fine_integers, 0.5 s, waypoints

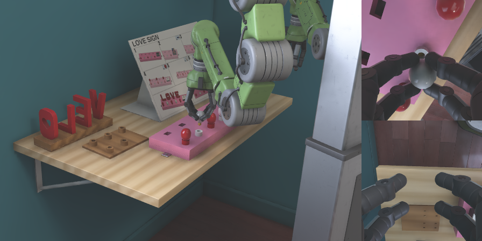R 405 -408 175, 0 0 -100, -35 94 0, 30, tips 18 -23 146, 18 23 147, -18 23 146, -18 -23 147. L 367 85 106, 0 0 -100, -76 -65 0, 5, tips 20 11 146, 18 -11 146, -18 -8 145, -18 10 145. Base. Camera -723 1114 732, 69 -60 -40, -64 -76 4
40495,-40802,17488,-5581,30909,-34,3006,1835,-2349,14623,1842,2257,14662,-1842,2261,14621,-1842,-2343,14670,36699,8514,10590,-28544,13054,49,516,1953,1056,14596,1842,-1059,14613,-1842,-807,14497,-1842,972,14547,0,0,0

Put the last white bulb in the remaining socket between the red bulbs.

40493,-40785,17499,-5582,30914,-27,2979,1835,-2345,14626,1842,2230,14666,-1842,2346,14641,-1842,-2380,14643,36912,8522,8742,-28537,13061,47,0,1882,418,14328,1842,-125,14226,-1842,-200,14248,-1842,280,14228,-5,10,1
